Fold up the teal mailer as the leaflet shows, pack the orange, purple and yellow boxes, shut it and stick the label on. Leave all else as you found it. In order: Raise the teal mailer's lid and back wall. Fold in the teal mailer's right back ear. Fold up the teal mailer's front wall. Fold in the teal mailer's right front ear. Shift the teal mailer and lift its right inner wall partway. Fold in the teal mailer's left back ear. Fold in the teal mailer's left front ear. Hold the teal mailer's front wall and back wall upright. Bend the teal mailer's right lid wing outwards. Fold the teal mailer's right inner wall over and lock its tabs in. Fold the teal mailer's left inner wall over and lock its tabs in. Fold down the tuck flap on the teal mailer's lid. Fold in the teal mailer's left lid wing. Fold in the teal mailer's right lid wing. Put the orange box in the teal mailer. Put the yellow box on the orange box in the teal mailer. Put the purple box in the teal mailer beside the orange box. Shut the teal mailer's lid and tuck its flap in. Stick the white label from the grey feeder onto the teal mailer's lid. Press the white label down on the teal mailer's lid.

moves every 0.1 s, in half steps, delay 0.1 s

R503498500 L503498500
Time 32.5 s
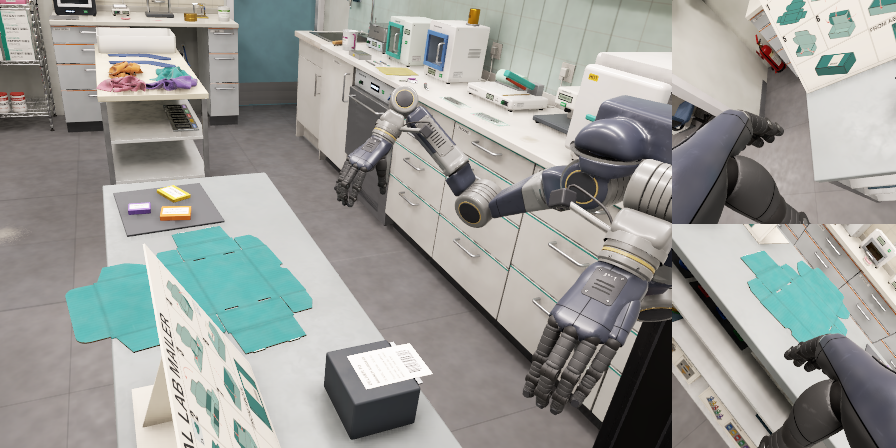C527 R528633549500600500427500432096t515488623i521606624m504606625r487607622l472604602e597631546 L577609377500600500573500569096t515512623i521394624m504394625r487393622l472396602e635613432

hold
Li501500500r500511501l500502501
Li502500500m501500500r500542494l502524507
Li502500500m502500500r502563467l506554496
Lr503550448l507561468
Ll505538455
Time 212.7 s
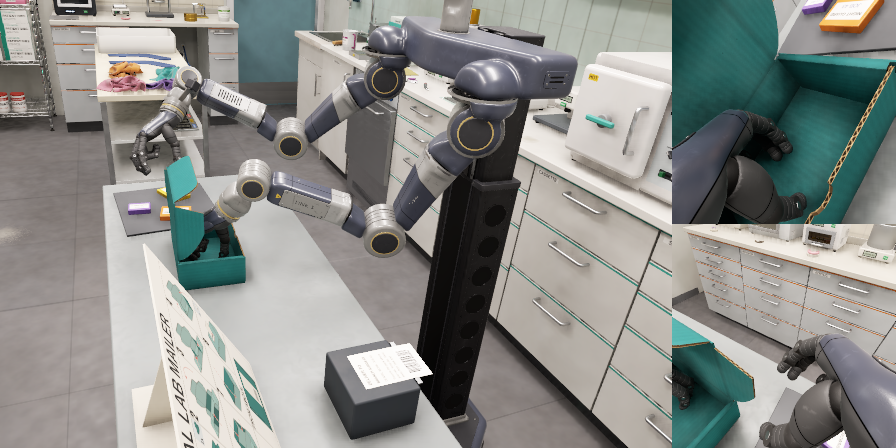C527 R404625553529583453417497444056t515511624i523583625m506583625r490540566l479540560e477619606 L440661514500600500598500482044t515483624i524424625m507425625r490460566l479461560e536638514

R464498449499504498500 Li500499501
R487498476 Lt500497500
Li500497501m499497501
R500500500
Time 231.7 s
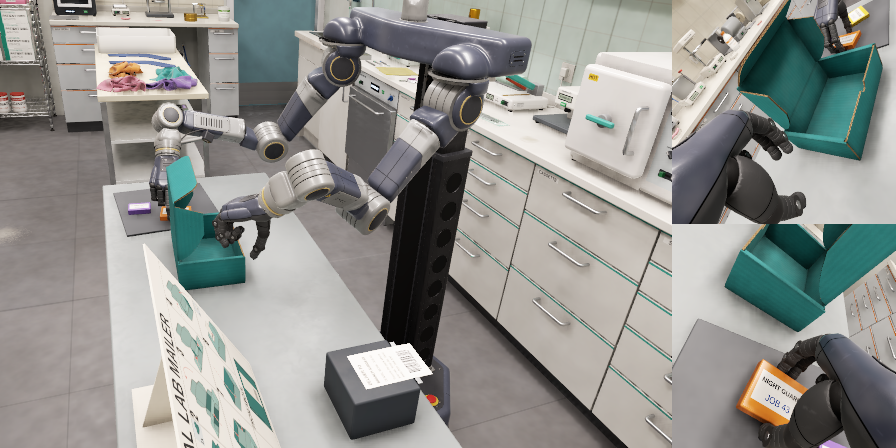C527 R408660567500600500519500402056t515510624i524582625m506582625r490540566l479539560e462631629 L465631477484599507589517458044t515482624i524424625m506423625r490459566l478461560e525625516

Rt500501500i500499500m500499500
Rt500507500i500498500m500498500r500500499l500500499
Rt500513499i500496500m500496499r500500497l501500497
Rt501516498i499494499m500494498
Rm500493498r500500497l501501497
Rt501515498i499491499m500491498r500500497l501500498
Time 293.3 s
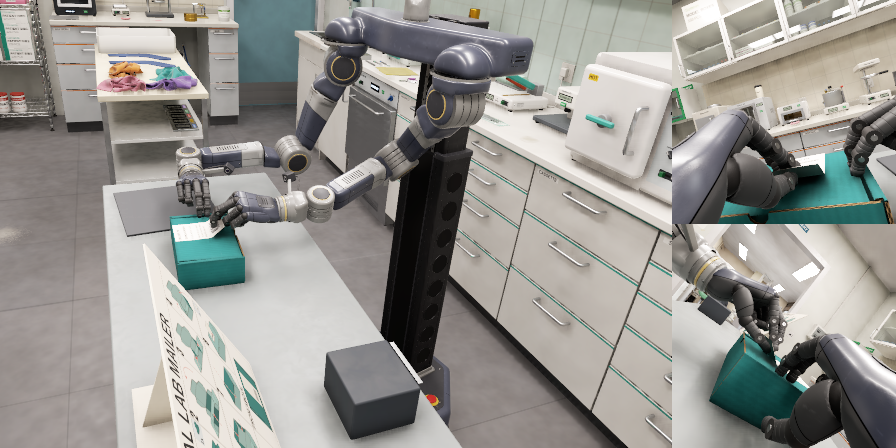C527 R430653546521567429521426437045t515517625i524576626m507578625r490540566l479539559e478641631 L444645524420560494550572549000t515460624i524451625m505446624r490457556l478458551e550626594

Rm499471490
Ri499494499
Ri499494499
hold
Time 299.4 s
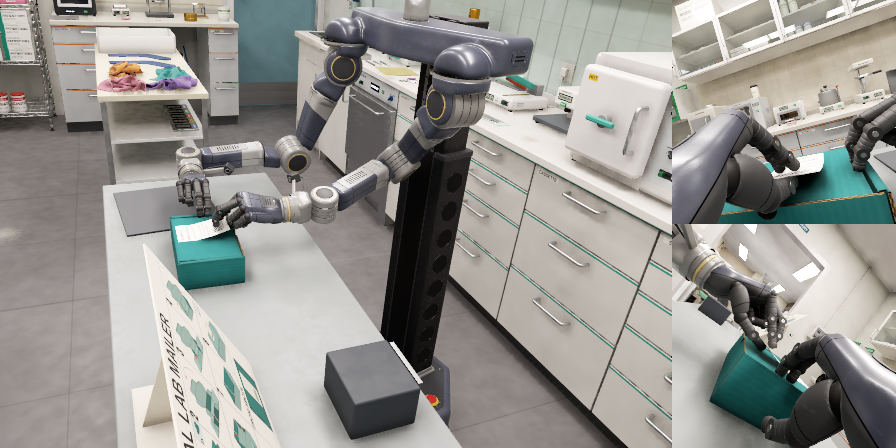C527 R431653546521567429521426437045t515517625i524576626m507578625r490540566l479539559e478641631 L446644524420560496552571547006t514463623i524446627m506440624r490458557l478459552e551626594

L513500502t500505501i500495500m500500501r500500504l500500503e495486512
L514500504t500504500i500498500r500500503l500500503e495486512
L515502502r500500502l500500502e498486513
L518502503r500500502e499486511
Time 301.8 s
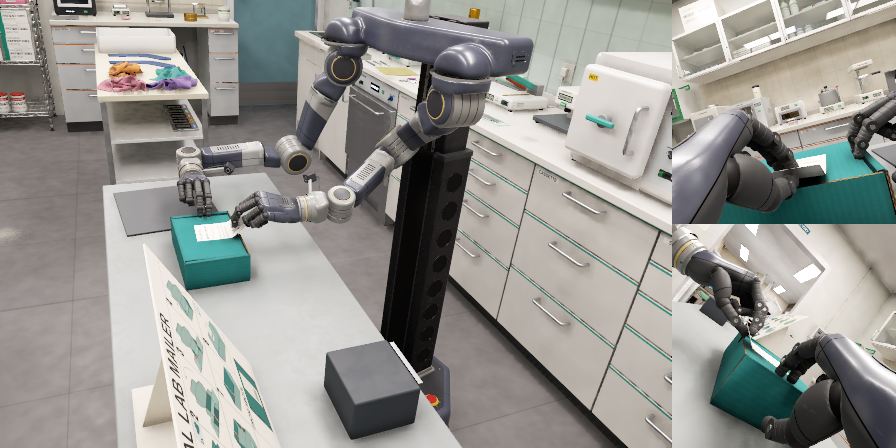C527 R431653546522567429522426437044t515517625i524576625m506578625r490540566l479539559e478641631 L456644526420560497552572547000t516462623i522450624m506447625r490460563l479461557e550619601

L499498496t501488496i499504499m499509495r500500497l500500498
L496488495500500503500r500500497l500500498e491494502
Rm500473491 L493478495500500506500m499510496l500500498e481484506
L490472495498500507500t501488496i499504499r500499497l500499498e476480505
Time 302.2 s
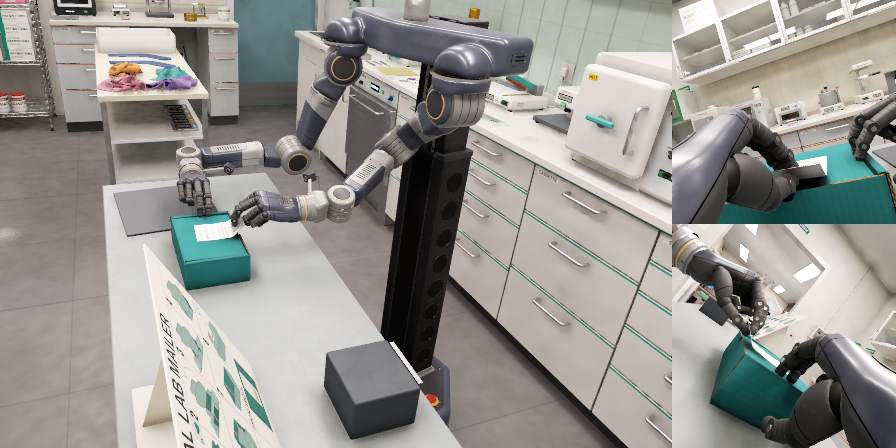C527 R431653546521567429522426437045t515517625i524576626m506578625r490540566l479539559e478641631 L455643526420559496551572547000t516461623i523451624m506447624r490460560l479460554e549618601

L489468494497500508500i499504498l500499498e481486503
L486462493497500508500t501487495i499505498
Ri499497499 L479460494497500508500t501488496m500507496r499499499l500499499
L469462495497500508500t500492498i499505498m500504498l500499499
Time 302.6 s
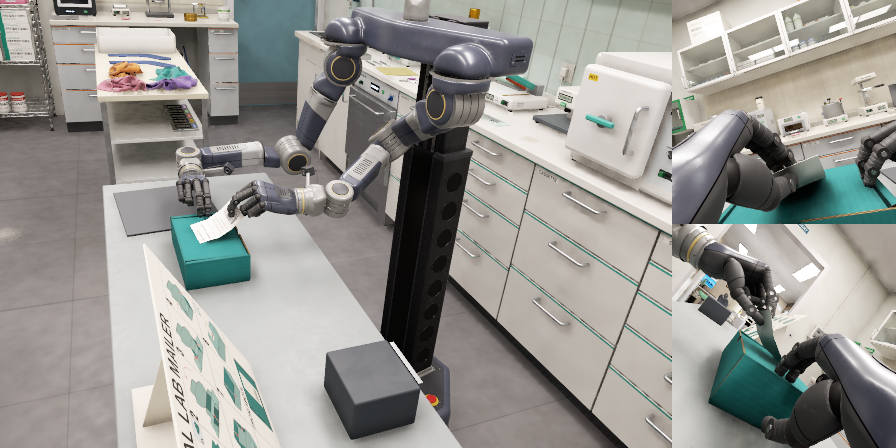C527 R431653546521567429521426437045t515517625i525576626m507578625r490540566l479539559e478641631 L453635524416555495547576545000t516461623i523450624m506451624r490459557l478459552e545615601

Ri498497499 L462466493498500507500r500498499
L454470493m500503498
Ri499497500 L454478493
L473490494t500491497m500504498
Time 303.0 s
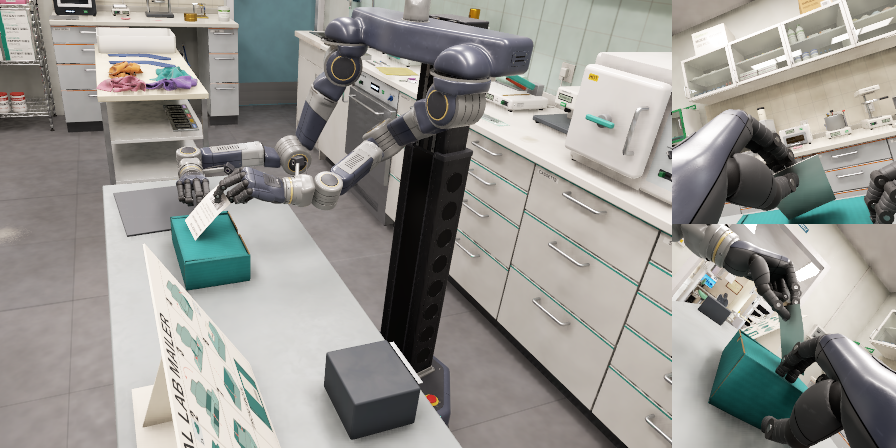C527 R431653546521567429521426437044t515517625i523576625m507578625r490540566l479539559e478641631 L445627523414551494544579543000t516462624i523450624m506450624r490457556l478458551e540614599

L493498498
Rm498472491 Lt500492497
hold
L500504500496502498500
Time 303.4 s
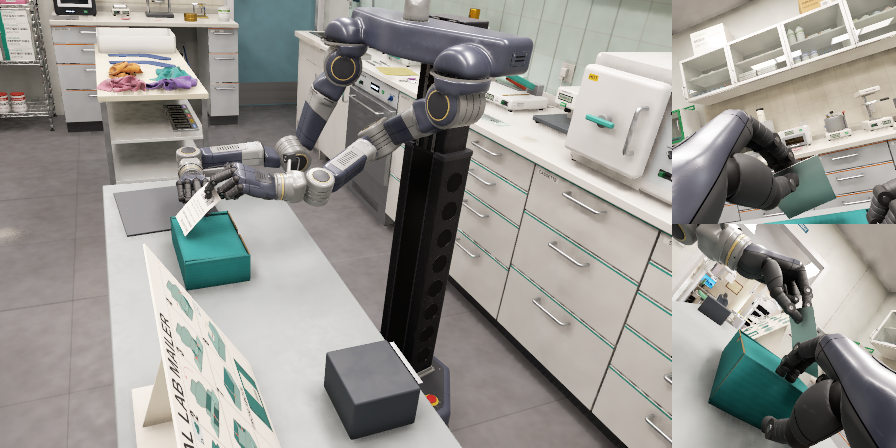C527 R431653546521567429521426437044t515517625i523576625m507578625r490540566l479539559e478641631 L442626523414551494543579544000t516461624i523450624m507450625r490457556l478458551e537614599

Rm498473491 L504512502486510493500
L507518502479516492500e506528479
L508524501479516492500e507528481
L510530502486512493500
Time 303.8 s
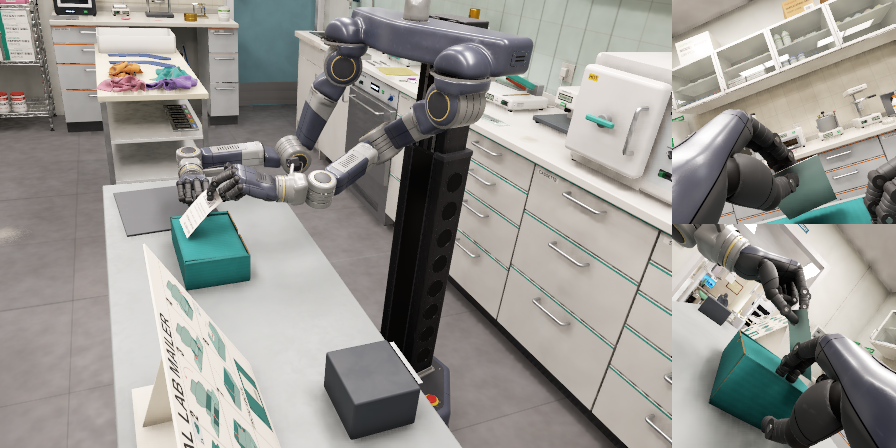C527 R431653546521567429521426437044t515517625i523576625m507578625r490540566l479539559e478641631 L443628523416553495549581533000t516462624i523450624m507450624r490457556l478458551e538617596

Ri500497500 L511532504
L512530505499502498500
L512530505502500496500
L511530504502500493500
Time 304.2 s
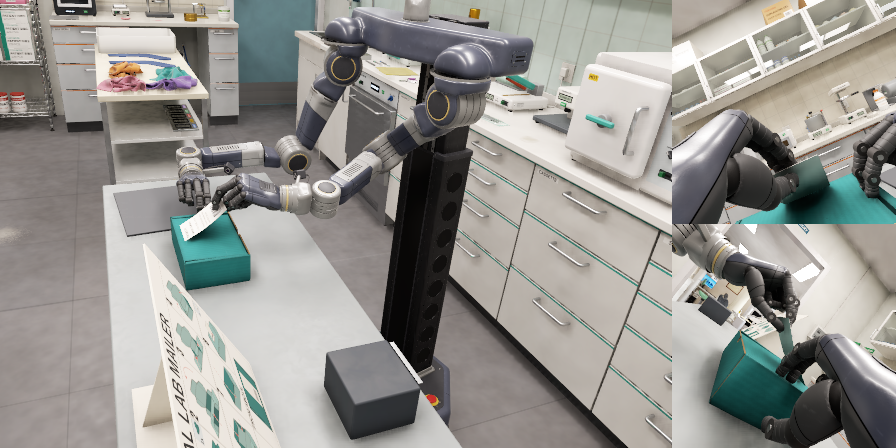C527 R431653546521567429521426437044t515517625i523576625m507578625r490540566l479539559e478641631 L446634524417556496553581525000t516462624i523450624m507450624r490457556l478458551e542622594

L507530502503500492500
L504532502505500488500
L503532500505500488500
Ri501497500m498473491 L502528499505500490500
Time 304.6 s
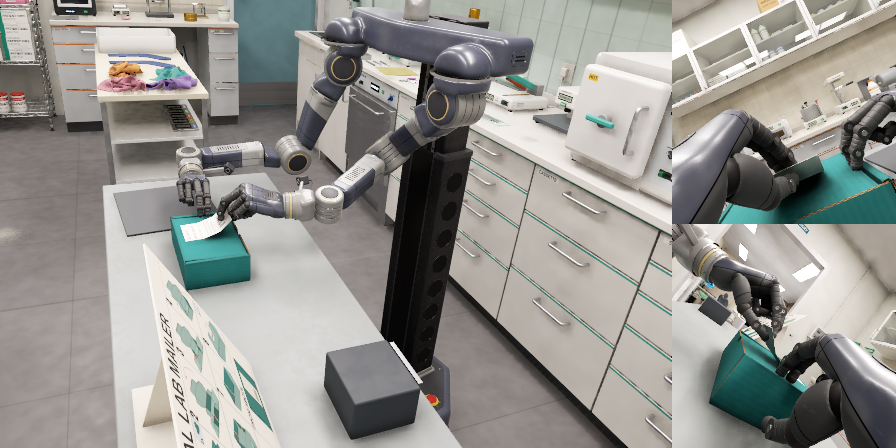C527 R431653546521567429521426437044t515517625i523576625m507578625r490540566l479539559e478641631 L448641525421561498558577527000t516462624i523450624m507450624r490457556l478458551e543622595

L500516500
L499506498500500497500
hold
hold
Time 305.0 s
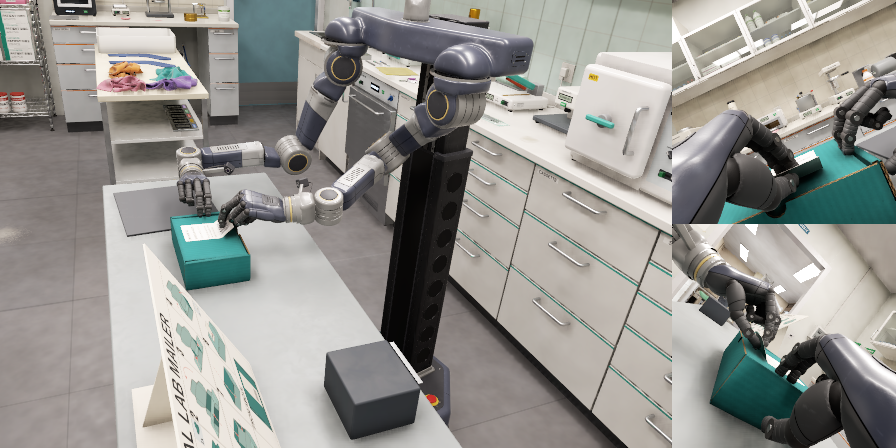C527 R431653546522567429522426437044t515517625i524576626m505578625r490540566l479539559e478641631 L448645526423564499561574528000t516462624i523451624m507450625r490457556l478458551e543622595

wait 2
L499502496
hold
Ri499497499 Li499506498m499504498
Lt499490496i499506497
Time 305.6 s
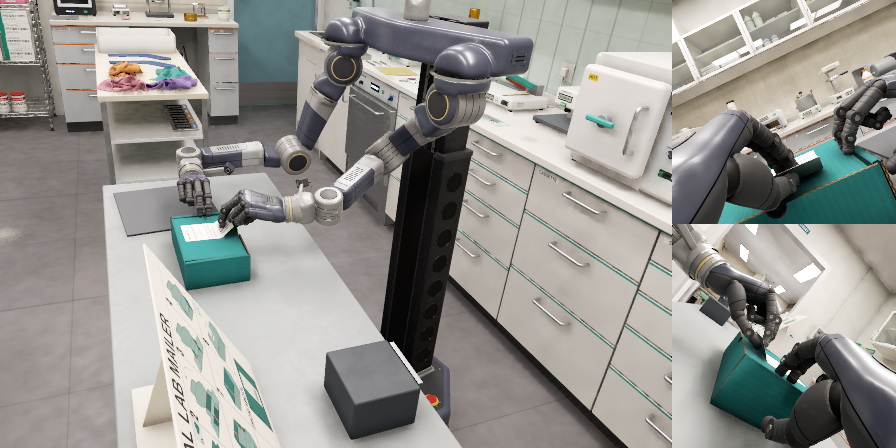C527 R431653546522567429522426437044t515517625i524576626m505578625r490540566l479539559e478641631 L448645526424565499562574528000t516462624i523451624m507450625r490457556l478458551e543622595

Lt499488496i498507497m499505497
Rt500503499i500498500m500479494 Lt500486495m499506497
R497514500t500506499i500500501m501494499 L496502495t500487495i498507497
R497492500m501498500 Li499508496
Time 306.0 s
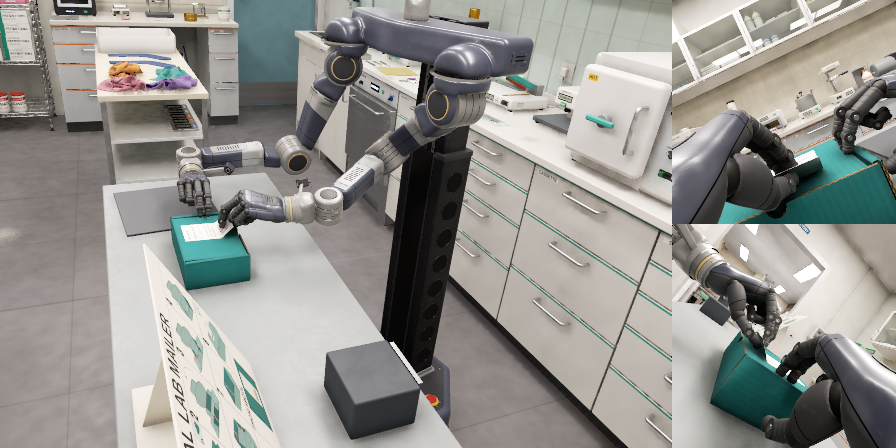C527 R431653546521567429522426437043t515519624i524577625m506578625r490540566l479539559e478641631 L448645526424564499562574528000t516461624i522451624m506450624r490457556l478458551e543622595

R497470500510502499500m500499500 L496502495
R497452500511502501500t500503500i500500499 L497500497
R500450497520504504500 Lt500488497i498505498m500505498
R499458490529506506500m500501500 Lt500488496
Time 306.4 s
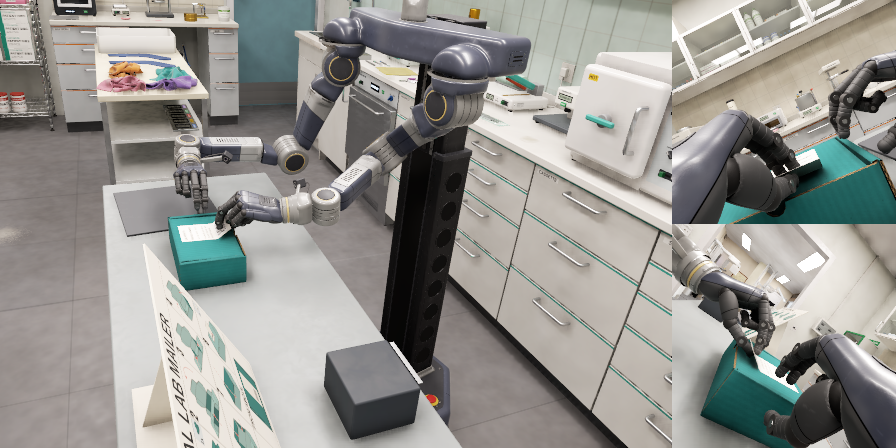C527 R429646546521572434521431430038t515524624i524576625m506577625r490540566l479539559e477641632 L447645525424565499562573528000t516462624i524452624m505450624r490457556l478458551e542622594

R497468484533506508500t499502500 L503500500t500491497i498504498m500503498
R495474483536506508500t499502500 Li498505498m500504498
R495476483536508508500t500505499i500497500m500496499e455472500
R497478481535508509500t500498500i500500501m500499500
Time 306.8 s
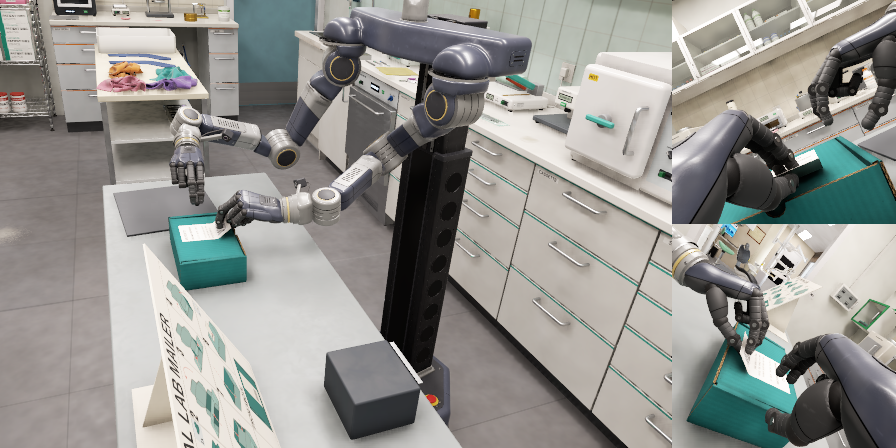C527 R428640544513588455520453414036t515526624i524577625m506577625r490540566l479539559e470637631 L447645525424565499562573528000t515462624i523451624m506450625r490457556l478458551e542622594

R497480476533508508500t500500501i500492500m500492500
R498482470533506508500t501505499i500496500m500497500
R500486460535506509500t500498500i500499500m500499500
R502494448536508508500t500500501i500495500m500495500
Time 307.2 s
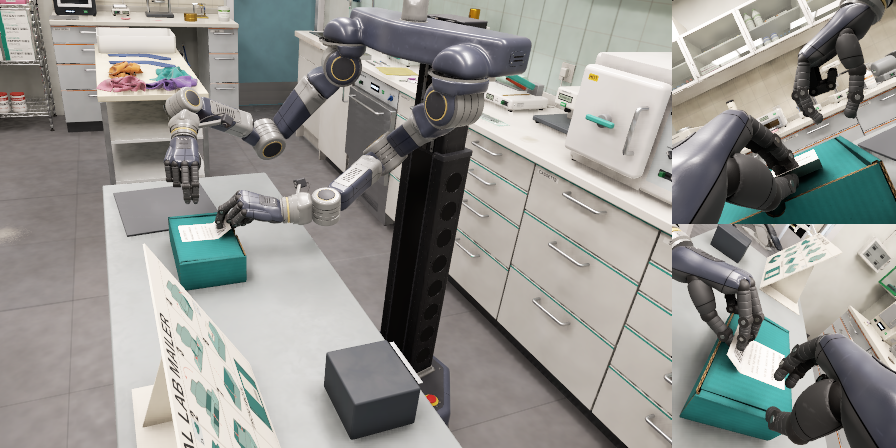C527 R426636539505598479518478404027t515529624i524571625m506571625r490540566l479539559e459629628 L447645525424565499562573528000t515462624i523451624m506450625r490457556l478458551e542622594

R506502437531506508500t500498501i500495500m500496500
R512510431524504506500i500495500m500495500
R519518433514504504500t501512497i499495499m500495499r500500499
R524524442t500500499i500499500m500499500r500500501
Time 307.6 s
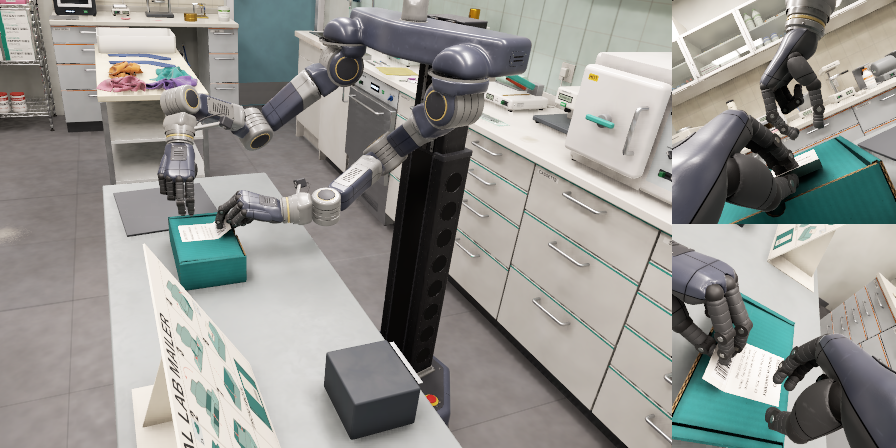C527 R427638526501600500514500401024t515527625i524567625m506567625r490540566l479539559e451618616 L447645525424565499562573528000t515462624i523451624m506450625r490457556l478458551e542622594

R520528462t500498500r500500501
R511532482
R503528495
R502522499
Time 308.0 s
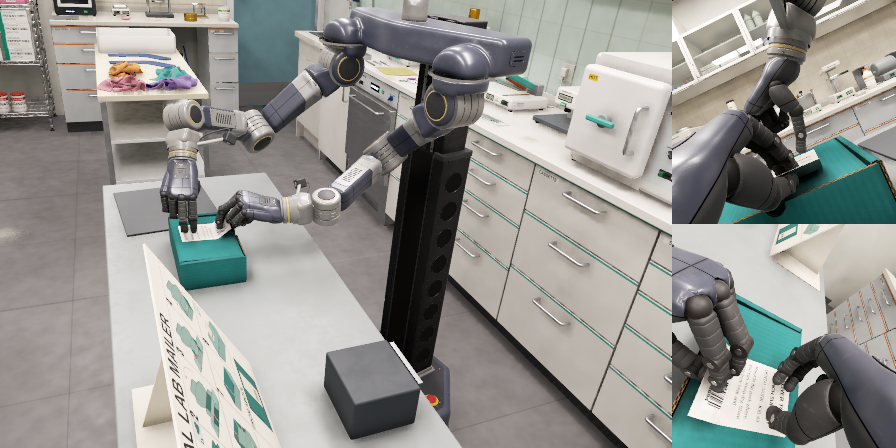C527 R430644519500600501513501401023t515528624i524566625m506566625r490540566l479539559e453618610 L447645525424565499562573528000t515462624i523451624m506450625r490457556l478458551e543622594

R503518500
R504520502
R503522503
Ri500502500m501501501 Lt500490497i499506498
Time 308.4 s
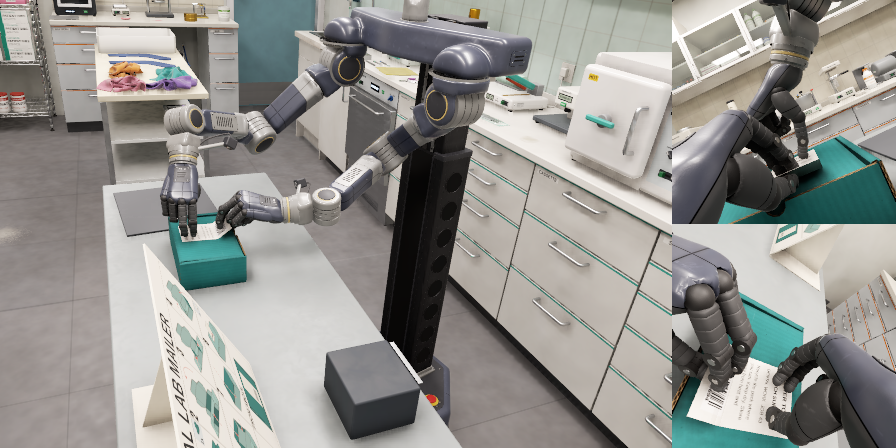C527 R430646519499600500513500401022t515528624i523565625m506565624r490540566l479539559e454619610 L447645525424565499562573528000t515462624i523451624m506450625r490457556l478458551e542622594

Ri500502501 Lt501488496i499507497m500505497
Ri500503501m501502502 Lt500492498i499505498m500504498
Rt500501500i500502501m500501501 L500500500
Rt500506499i500499500m500498500r500500498l500500499 Lt500491497
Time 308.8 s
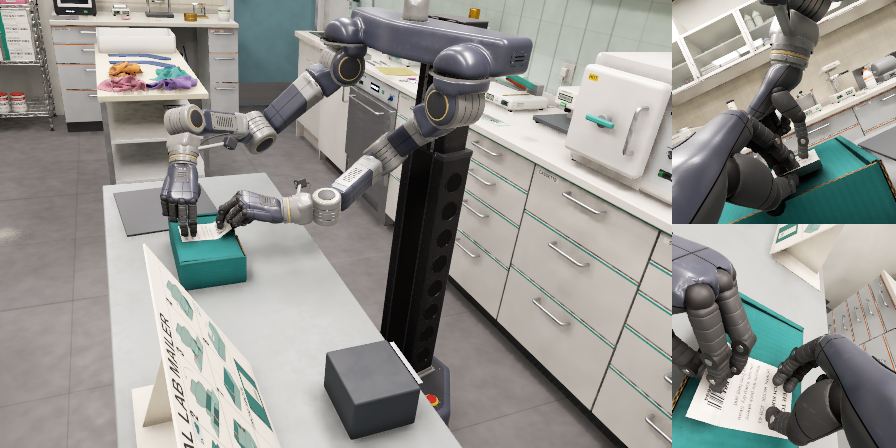C527 R430646518499600500513500401022t515527624i523565625m506565625r490540566l479539559e454619610 L447645525424565499562573528000t515462624i523452624m506450625r490457556l478458551e542622594

Rt501510498i500497499m500496499r500500497l501500497 L501500502
Rm500497499r500500497 L503498503e497492505
Rt500508499r500500497l501501497 Lt501490497
Rt500504499i500499500m500501500r500500497 Lt502489496i498506497
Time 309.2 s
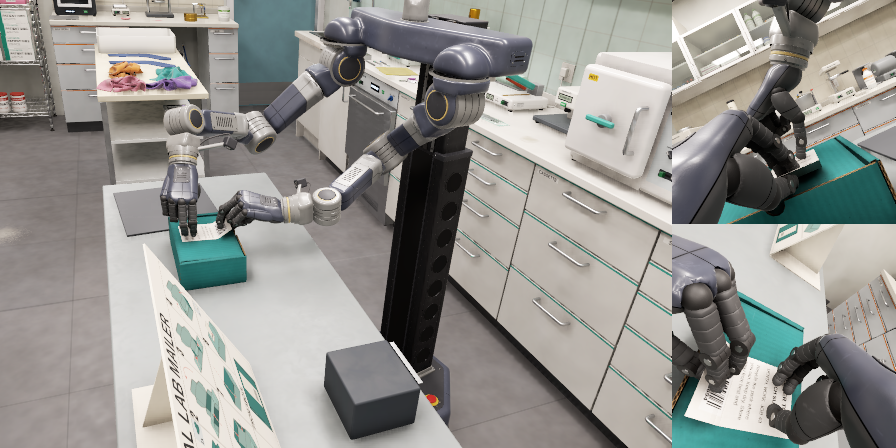C527 R430646518500600500513500401016t516532623i524564624m506562624r490540563l479539557e454619610 L447645525424565499562573528000t515462624i523452624m506450625r490457556l478458551e542622595

Rt499500500i500500501m500502501r500500497l500500498 Lt502487495m499505497
Rt499499501i500501501m500503501r500501498l500501498 Lt502486495i498507497m499506497
Rt499498501l500500499 Lt501491497i499505498m500504498
Rt499497501i500502501r500501501l500500501 L501496502t500498500i500501500m500501500
Rm500502501l500499502 L501494502t500501500i500499500m500499500
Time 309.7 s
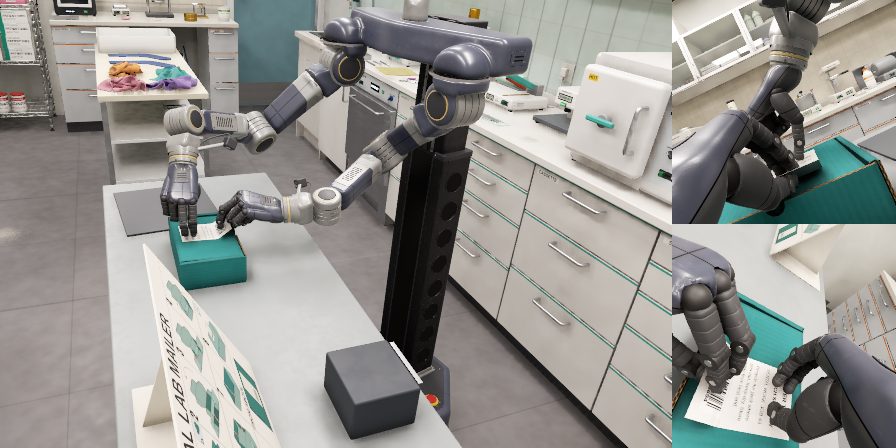C527 R430646518500600500513500401016t516533623i523563624m506563624r490540560l479540554e454619610 L447645525424565499562573528000t515462624i523452624m506450625r490457556l478458551e542621595

Rr500500502l500499503 L503494500t500503500i500497500m500497500
Rr500500502 L503494500t501504500i500496500m500496500
Rt499496501r500500502 L506494500t501505500i500492500m500492500r500500501l500500501
Rl501500501 L508494501t502505500i501491501m500492501r500502504l500502504
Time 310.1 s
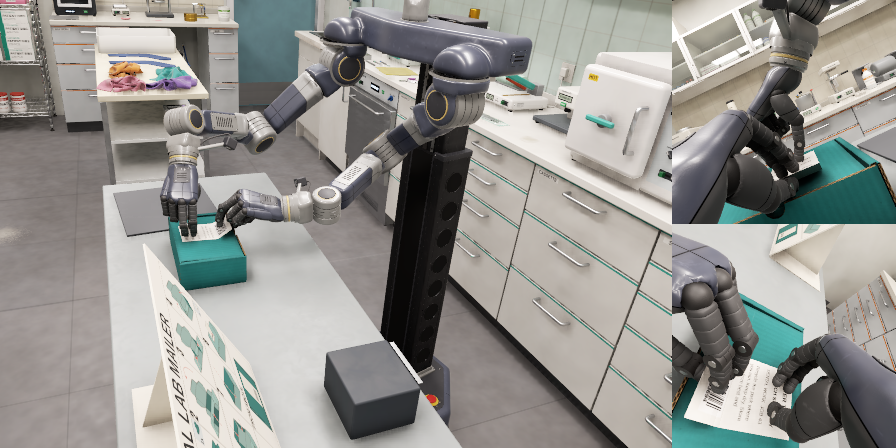C527 R430646518500600500513500401016t516532623i523563624m506563624r490541562l478539557e454619610 L447644525424565499562573528003t513466624i523449624m506447625r490457556l478458551e542621595

Ri500503501r500500501 L511494501t502505500r500501503l500501503
Rl500500501 L515494502t503504500i501496501r500502506l501502505
Rr500500501 L518496503t503504500m500498500r500501504l500500503
L520496501i500499500r500500504l500500503
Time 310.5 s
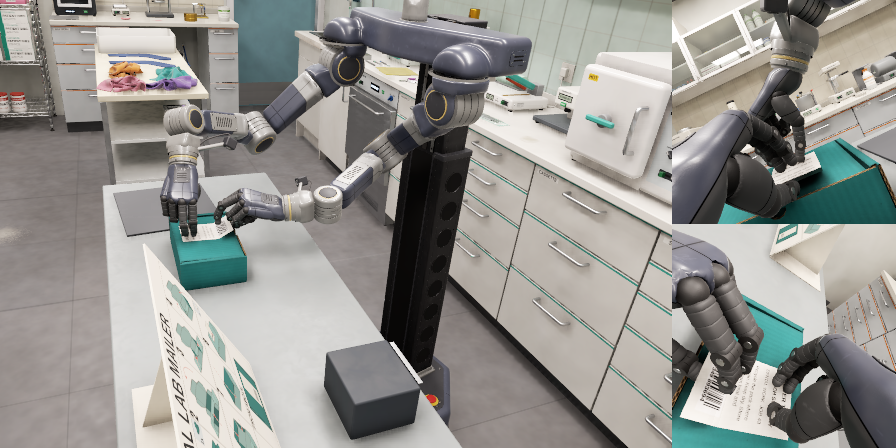C527 R430646518500600500514500401017t516531623i523563624m506563624r491541564l479539558e454619610 L448644525424565499562573528015t513469624i524440625m506440626r490459560l478460555e543621596

Rm500502501 L523496502t503503500i500499500r500500502l500500502
L527498503r500500502
L530498503r500500502
L534496505r500500502l501500501
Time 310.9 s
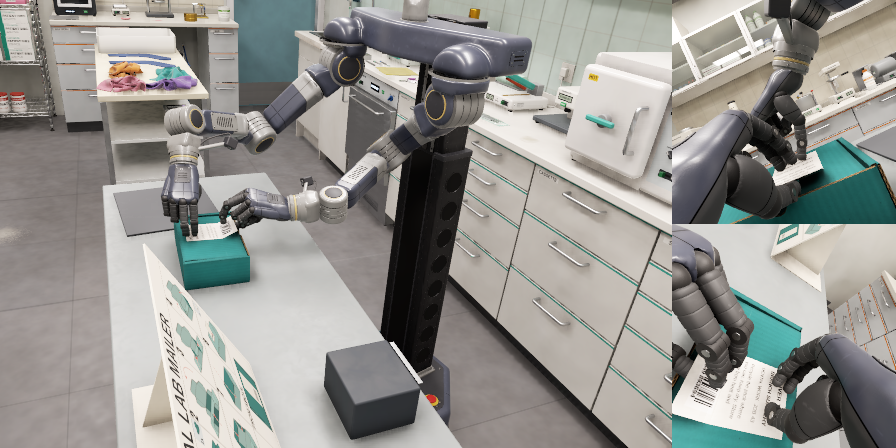C527 R431646518500600500514500401018t519530624i523563625m506564624r491541564l478539558e454619610 L452644526424564499562574528016t515469624i524439625m506438625r490459564l478460558e545621597

L534496505e508488515
L531496505t503505500l500501501e500482516
Lt502506500l500501501
L511498501
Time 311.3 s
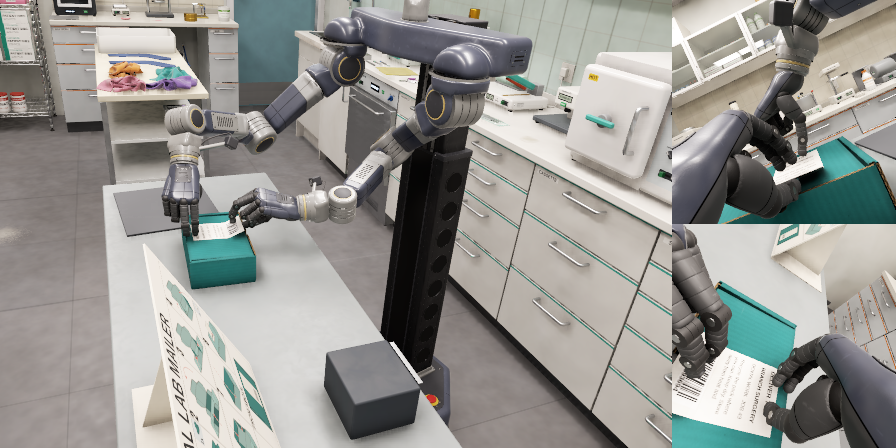C527 R431646518500600500514500401018t519530624i523563624m506564624r491541564l478539558e454619610 L457644527423564499561574528015t516469624i524439625m506438625r490459566l479460559e547619599

hold
Lt501506501
L502500499
L500496497t499503502e490490504
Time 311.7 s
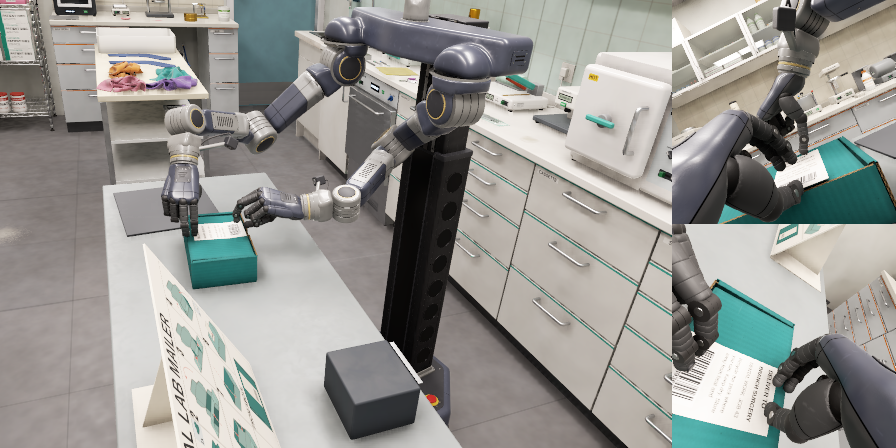C527 R431646518500600500513500401018t519531624i523563625m506565625r491541564l478539558e454619610 L458643527424564499562574528018t518471623i524439625m506438625r490459566l479461560e547619599

L502492499t498503502e484482509
L506492500t498501501e485482510
L510490502t498498500e488482511
L511488501t499494499e489480509
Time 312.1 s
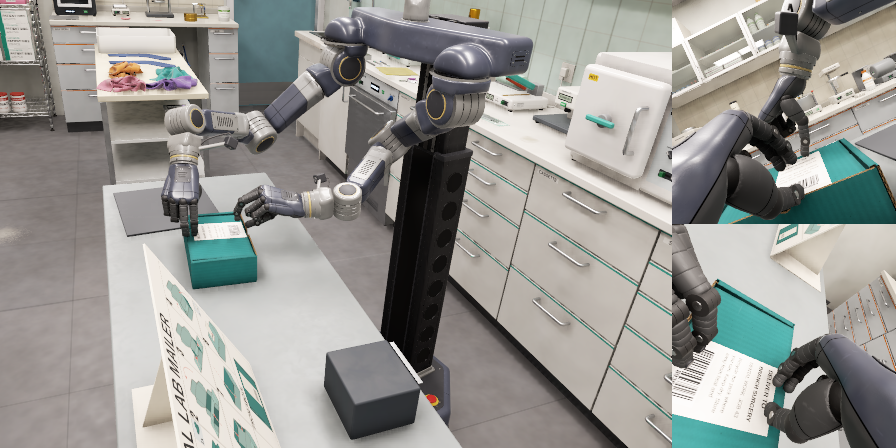C527 R431646518500600500513500401018t519531624i523563625m506565625r491541564l478539558e454619610 L459642528424565499562573528021t516474625i524439625m506438625r490459566l479461560e545616601

L513484499e487476509
L509474498t500496499e481472509
L505470496t500498500e484478506
L502482496
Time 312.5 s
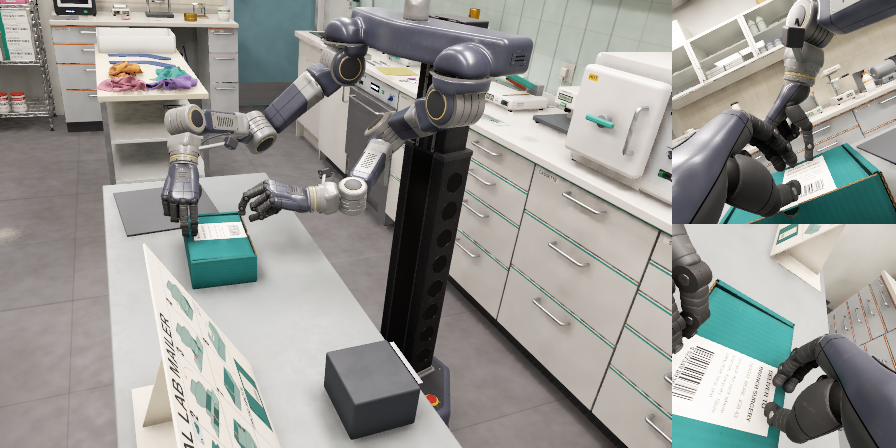C527 R431646518500600500513500401018t519531624i523563625m506565625r491541564l478539558e454619610 L462638528424565499562573528015t515469624i524439625m506438625r490459566l479461560e541611603

hold
hold
hold
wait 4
R497504503t496497501m500502501 Lt500503500i500497500m500497500
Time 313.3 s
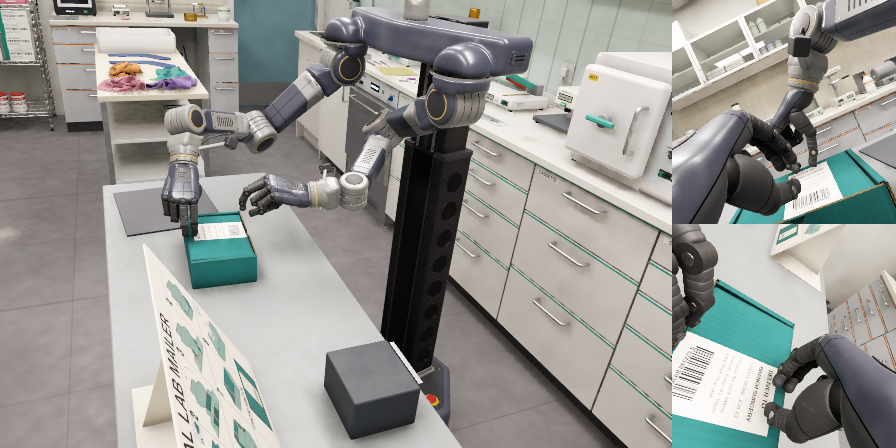C527 R431646518500600500513500401018t519531624i523563625m506565625r491541564l478539558e454619610 L462635527424565499562573528014t515468625i524439625m506438625r490459566l479461560e541609603

R498486507t496494501i501506501m500505501r500500501l500500501
R500468518494498500500t498490501i501510501m500508501e492498518
R505456536487498498500t500490500i500510500m500509500r500499501
R510462563480496496500t500492500
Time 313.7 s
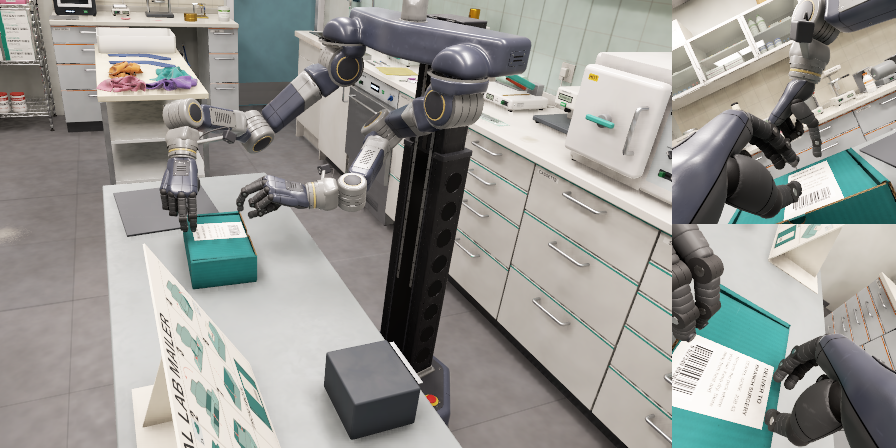C527 R430641521501600498514498401033t515523625i524571626m506571626r491541565l478539559e453618612 L461636527424565499562573529020t515471625i524436625m506435625r490459566l479461560e541610603

R510472581472494495500
R509482583468494494500
R508488576468494491500m500501500
R510500560468492491500
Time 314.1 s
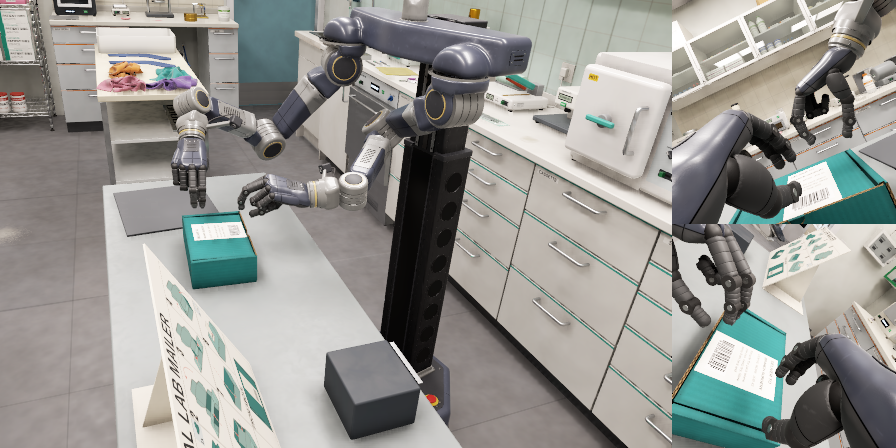C527 R432636537505597477517476404043t515517625i523576625m506576625r491540566l478539559e459628626 L461635528424565499562573528020t515471625i524436625m506435626r490459566l479461560e541609603

R513510545467492492500
R513518533467492492500
R511522528467494492500 L502500499500500497500
R510524523467494492500 L490498498499506487500
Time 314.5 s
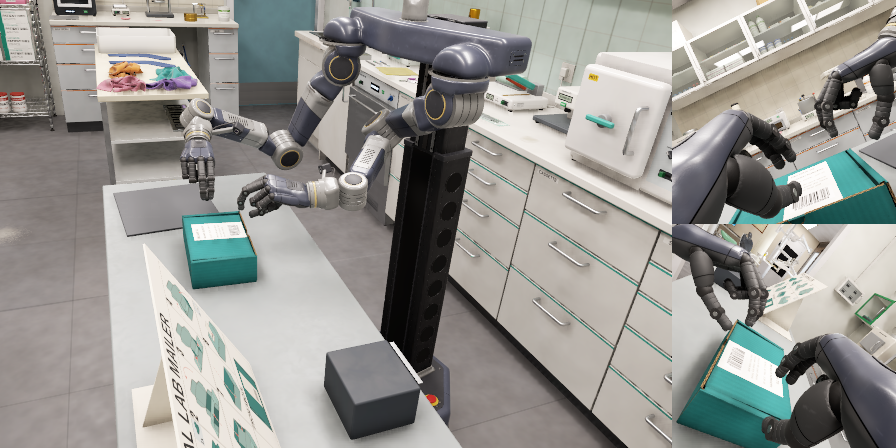C527 R434638546513587453520451415044t515517625i523576625m506577625r491540566l478539559e472638633 L461636527424565499562573528020t515471625i524436625m506435626r490459566l479461560e541609603

R511528519468494494500 L479494494496510474500
R510534515471494494500 L475494493494512468500
R511538509473494494500 L475494493494512468500
R510538502483496496500 L476496494495512470500
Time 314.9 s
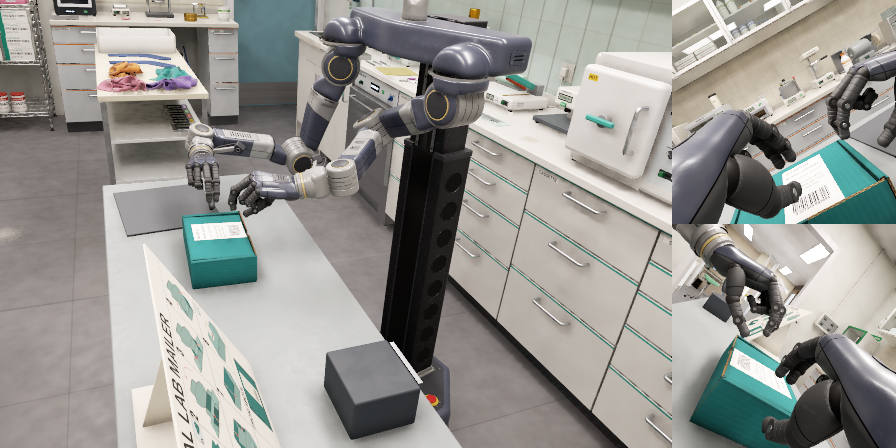C527 R436644549519573434520431430044t515517625i523576625m506577625r491540566l478539559e483643634 L457635526438578502577560521020t515471625i524436625m506435626r490459566l479461560e534608600

R507534496 L475496493496512469500
R505526496 L474498491495512467500e447470472
R503518497 L472500490494512468500e449470473
R504516499 L469502492494512468500
